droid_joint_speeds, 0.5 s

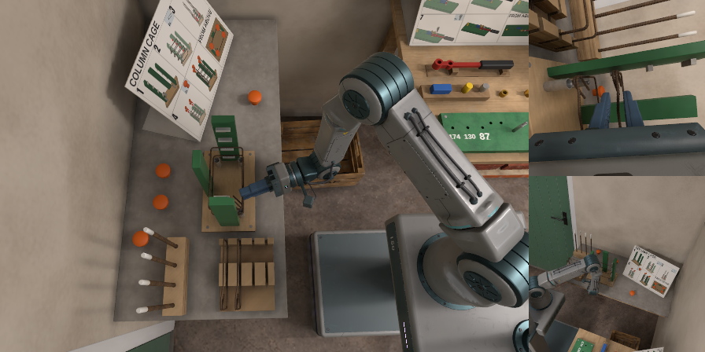R joints 52 67 3 117 112 82 -89, 520 -214 134, 94 32 -12, 14 -5 99, 18. Torso joints 607. Base. Camera 491 33 1028, -2 -31 -95, -100 3 2

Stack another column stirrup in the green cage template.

[-0.09, -0.38, -0.18, 0.38, -0.05, -0.35, 0.24, 0.84, 0.000, 0.000, 0.000, 0.000]
